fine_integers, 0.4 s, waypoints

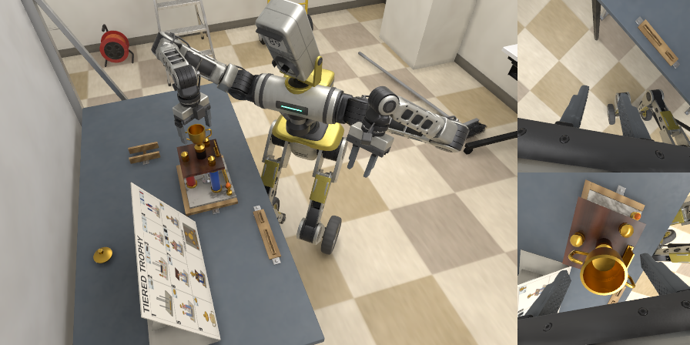R 340 -249 267, 0 0 -100, -96 29 0, 99. L 333 287 293, 28 -9 -95, -29 -96 0, 42. Base. Camera 1137 366 1106, -61 -30 -73, -41 91 -4
33994,-24916,26682,18747,-25165,-23,9906,33317,28747,29304,30296,-4557,4613,4197,0,0,0

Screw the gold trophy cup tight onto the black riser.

33995,-24975,26634,18984,-24988,-15,10985,33317,28745,29307,30297,-4558,4615,4197,-2,-3,1
